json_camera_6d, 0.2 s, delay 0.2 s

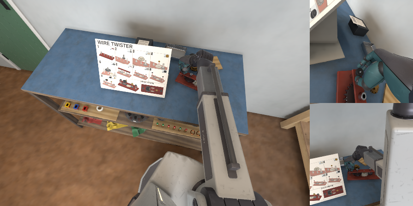R 178 -210 942, 0 46 89, -42 -81 42, 24, tips 13 28 121, 24 67 123, 6 66 122, -8 30 76, -17 31 66. Base. Head 34 63. Camera 1663, 0 -45 -89
{"arm": {"position": [0.178, -0.210, 0.942], "rotation": [-0.907, 0.376, -0.191, -0.422, -0.805, 0.417], "gripper": 0.024, "thumb": [0.013, 0.028, 0.121], "index": [0.024, 0.067, 0.123], "middle": [0.006, 0.066, 0.122], "ring": [-0.008, 0.030, 0.076], "little": [-0.017, 0.031, 0.066]}, "base": [0.000, 0.000, 0.000], "head": [0.602, 1.100]}

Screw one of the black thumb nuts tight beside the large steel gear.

{"arm": {"position": [0.178, -0.211, 0.942], "rotation": [-0.190, 0.876, -0.443, -0.982, -0.171, 0.083], "gripper": 0.028, "thumb": [0.015, 0.026, 0.121], "index": [0.024, 0.068, 0.123], "middle": [0.006, 0.069, 0.122], "ring": [-0.008, 0.030, 0.077], "little": [-0.018, 0.032, 0.068]}, "base": [0.000, 0.000, 0.000], "head": [0.601, 1.100]}
